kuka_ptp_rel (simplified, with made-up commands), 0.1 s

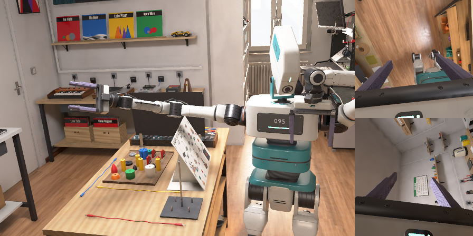R joints 136 86 -115 61 -2 -10 18, 525 -839 550, 76 -57 32, 50 20 -84, 98. L joints 145 35 -106 103 -44 97 -115, 345 143 352, 0 0 -100, 0 -100 0, 128. Torso joints 380. Base. Camera 1690 181 890, -87 -39 -31, -39 92 -7

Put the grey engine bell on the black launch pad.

R: PTP_REL {A1 0.07, A2 0.00, A3 -0.04, A4 0.10, A5 0.08, A6 -0.09, A7 -0.12}
L: PTP_REL {A1 -0.02, A2 0.08, A3 -0.02, A4 0.02, A5 -0.03, A6 0.01, A7 -0.06}
